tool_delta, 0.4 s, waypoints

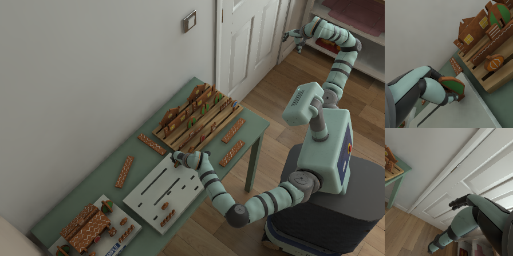R 422 1352 1360, 0 100 0, -59 0 80, 81, tips 13 -10 103, 18 89 104, 3 90 105. L -126 1584 867, -18 98 9, 80 20 -57, 4, tips 13 -30 105, 18 -45 106, 4 -47 105. Base. Camera 1647, -3 83 55, 100 4 0

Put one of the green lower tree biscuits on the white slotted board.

R500501500 L495493506480509500496t502490497i500507498m500503499 B500500500
